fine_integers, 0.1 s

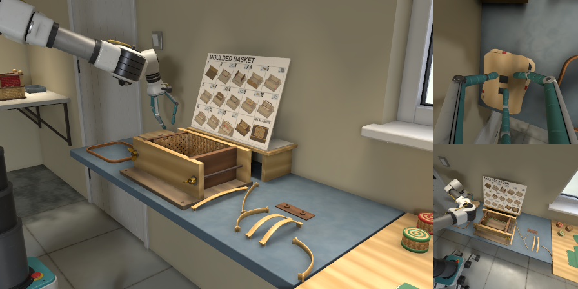R 696 -113 94, 27 -1 -96, -85 46 -25, 41, tips 0 -27 199, 23 14 199, -24 13 199. Base. Camera -348 -1384 483, 70 65 -28, 68 -73 0
69616,-11266,9372,-15034,24816,-2191,4114,0,-2705,19928,2302,1366,19907,-2355,1339,19922,0,0,0

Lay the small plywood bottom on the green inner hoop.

72091,-7971,6839,-18476,22600,-2682,4140,0,-2700,19920,2325,1390,19915,-2354,1376,19883,9,2,-3
